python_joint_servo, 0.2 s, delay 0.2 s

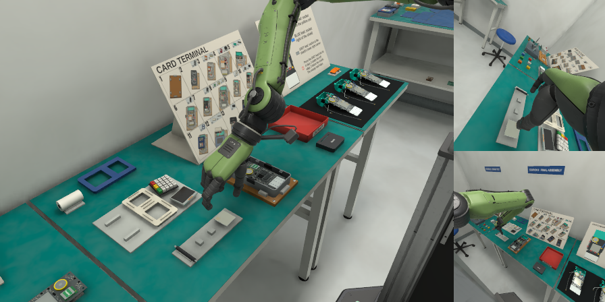R joints -46 81 111 -28 83, 373 -445 923, 9 -8 -99, 99 -11 10, 46, tips 15 3 125, 15 84 119, 7 43 74, -10 40 67. Torso joints 815. Base. Camera 804 -78 1443, -63 -52 -57, -64 77 0
arm.servo_j([-0.807, 1.407, 1.931, -0.491, 1.447])
arm.gripper.move(0.046)
arm.move_thumb(0.015, 0.003, 0.125)
arm.move_index(0.015, 0.084, 0.119)
arm.move_middle(0.007, 0.043, 0.074)
arm.move_ring(-0.010, 0.040, 0.067)
torso.move(0.815)
base.move(0.000, 0.000, 0.000)

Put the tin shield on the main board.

arm.servo_j([-0.713, 1.288, 1.909, -0.676, 1.493])
arm.gripper.move(0.028)
arm.move_thumb(0.017, 0.017, 0.111)
arm.move_index(0.016, 0.076, 0.107)
arm.move_middle(0.006, 0.043, 0.074)
arm.move_ring(-0.010, 0.040, 0.066)
